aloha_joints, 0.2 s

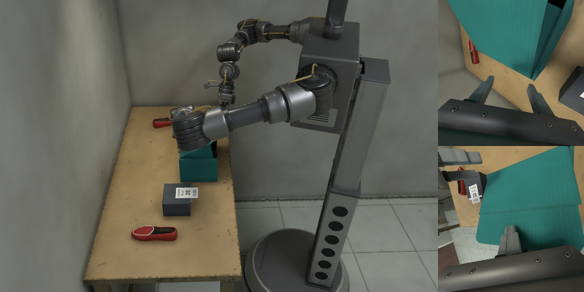R joints 77 25 -91 114 -63 -15 -29, 447 -39 251, 6 42 -91, 37 -85 -37, 0. L joints 79 34 -107 101 -33 -19 -15, 573 114 208, 36 -45 -82, -24 80 -55, 70. Torso joints 916. Base. Camera 58 1287 1158, 23 -76 -61, -96 -29 1
[1.374, 0.594, -1.861, 1.755, -0.573, -0.329, -0.255, 0.64, 1.344, 0.437, -1.591, 1.991, -1.097, -0.269, -0.499, 0.00, 0.916, 0.000, 0.000, 0.000]

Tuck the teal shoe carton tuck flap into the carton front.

[1.411, 0.377, -1.887, 1.394, -0.697, -0.022, -0.240, 0.64, 1.291, 0.451, -1.612, 2.001, -1.068, -0.320, -0.532, 0.01, 0.916, 0.000, 0.000, 0.000]
